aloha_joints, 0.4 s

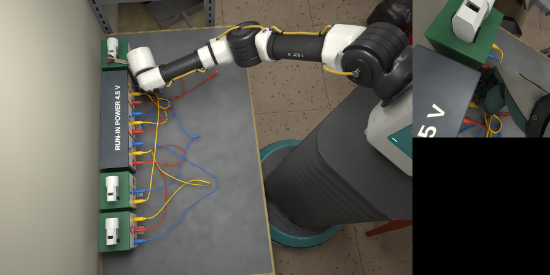R joints 5 53 55 40 -73 117, 287 -704 28, 38 18 -91, -67 -62 -40, 0, tips 18 36 106, 19 56 109, 7 46 61, -10 44 55, -22 42 50. Torso joints 418. Base. Camera 484 -182 1094, -20 -20 -96, -71 71 0
[0.093, 0.920, 0.954, 0.701, -1.273, 2.036, 0.00, 0.018, 0.036, 0.106, 0.019, 0.056, 0.109, 0.007, 0.046, 0.061, -0.010, 0.044, 0.055, -0.022, 0.042, 0.050, 0.418, 0.000, 0.000, 0.000]

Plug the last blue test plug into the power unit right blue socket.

[-0.054, 0.944, 1.104, 0.652, -1.170, 2.160, 0.00, 0.019, 0.049, 0.099, 0.022, 0.042, 0.100, 0.007, 0.046, 0.061, -0.010, 0.043, 0.056, -0.021, 0.042, 0.051, 0.418, 0.000, 0.000, 0.000]
